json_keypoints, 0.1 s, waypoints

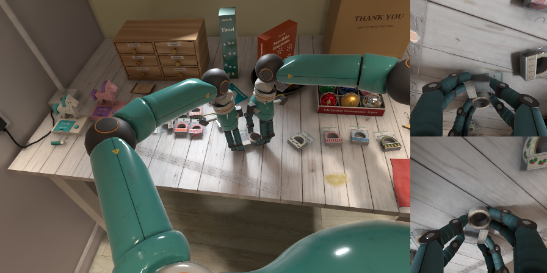R 575 5 20, -8 18 -98, -96 -29 2, 35, tips 0 -26 145, 12 26 146, -12 26 146. L 572 65 21, -3 -18 -98, 99 -14 0, 35, tips 0 27 145, 12 -21 145, -12 -29 147. Camera 29 161 697, 65 0 -76, -16 -98 -13
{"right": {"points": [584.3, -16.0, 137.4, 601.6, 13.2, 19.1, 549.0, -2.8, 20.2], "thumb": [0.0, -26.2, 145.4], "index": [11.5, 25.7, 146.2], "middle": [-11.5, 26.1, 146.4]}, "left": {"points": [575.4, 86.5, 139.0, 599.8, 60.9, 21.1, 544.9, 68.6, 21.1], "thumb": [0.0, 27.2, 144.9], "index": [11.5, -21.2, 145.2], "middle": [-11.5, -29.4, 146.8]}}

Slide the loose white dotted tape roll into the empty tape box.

{"right": {"points": [584.1, -10.9, 135.7, 594.8, 14.4, 17.2, 555.5, 2.6, 18.2], "thumb": [0.0, -18.7, 143.4], "index": [11.5, 20.2, 145.2], "middle": [-11.5, 20.1, 145.3]}, "left": {"points": [574.9, 85.3, 138.3, 591.9, 60.5, 20.4, 551.7, 66.2, 20.3], "thumb": [0.0, 19.6, 143.1], "index": [11.5, -21.2, 145.1], "middle": [-11.5, -19.6, 144.8]}}
